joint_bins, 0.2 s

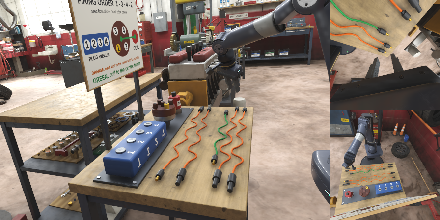R joints 37 32 75 -25 72 -68, 398 -365 930, -21 -35 -91, 65 -75 14, 35. Torso joints 377. Camera 488 740 1221, 20 -93 -32, -98 -17 -10

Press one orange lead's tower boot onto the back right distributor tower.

115 137 124 108 122 115 82 128
